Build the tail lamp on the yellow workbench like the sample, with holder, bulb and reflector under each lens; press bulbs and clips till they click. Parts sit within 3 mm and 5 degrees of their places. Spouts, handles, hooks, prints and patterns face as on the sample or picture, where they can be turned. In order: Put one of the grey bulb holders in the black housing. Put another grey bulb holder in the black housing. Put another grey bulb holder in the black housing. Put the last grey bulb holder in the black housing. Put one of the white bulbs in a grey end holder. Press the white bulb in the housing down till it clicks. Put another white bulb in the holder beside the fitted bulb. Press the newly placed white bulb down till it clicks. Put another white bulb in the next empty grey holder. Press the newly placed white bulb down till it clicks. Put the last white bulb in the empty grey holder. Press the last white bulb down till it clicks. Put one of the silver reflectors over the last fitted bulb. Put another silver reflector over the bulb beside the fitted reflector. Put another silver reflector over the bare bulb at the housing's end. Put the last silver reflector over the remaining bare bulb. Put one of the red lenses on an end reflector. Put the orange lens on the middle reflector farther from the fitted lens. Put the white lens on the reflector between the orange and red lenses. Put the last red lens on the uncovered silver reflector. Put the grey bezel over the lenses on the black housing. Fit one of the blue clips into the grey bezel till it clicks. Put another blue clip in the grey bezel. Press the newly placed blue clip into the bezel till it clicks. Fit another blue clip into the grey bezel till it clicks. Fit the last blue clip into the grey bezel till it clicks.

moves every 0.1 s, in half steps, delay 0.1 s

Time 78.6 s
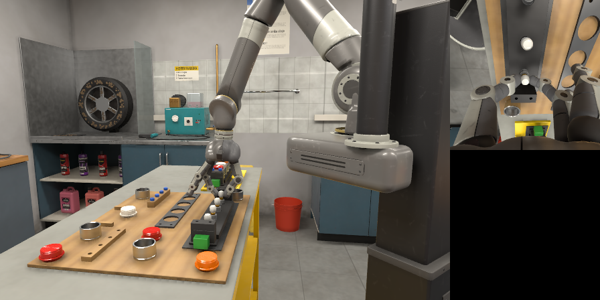C509 R496572500495600501401494516013t500481675i530598676m500517677r470599675e543416482

Rt500503499m500495499
R500498500t500499500m500501500
Rt500498500m500502500
Rt500497500m500503500
hold
hold
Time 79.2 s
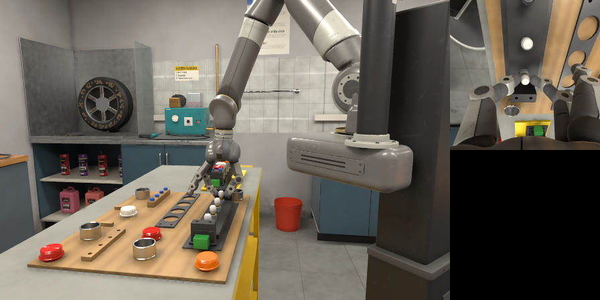C509 R496572500494600501401494516019t500478676i530598676m500520678r470599675e543415482

R500498500t500498500i500512493r500511493
R502494501i500516491m500501500r500518488
R502484501i500516490r500519487
R500476500t500505500i500518486m500496500r500517487
R500474500m500495500
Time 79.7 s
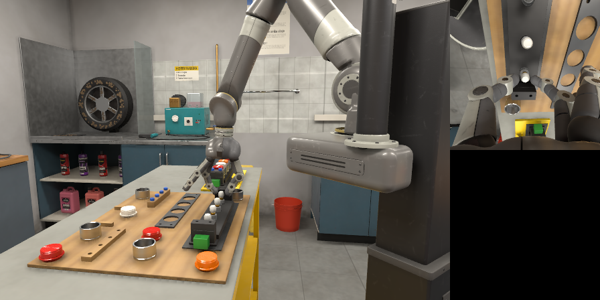C509 R497569500494600501401494516022t500476676i530614666m500522678r470617663e544414481

R501478498t500505500m500495500
R500486500t500505500m500495500
Rt500505500m500495500
Rt500505500m500495500
Rt500505500m500495500
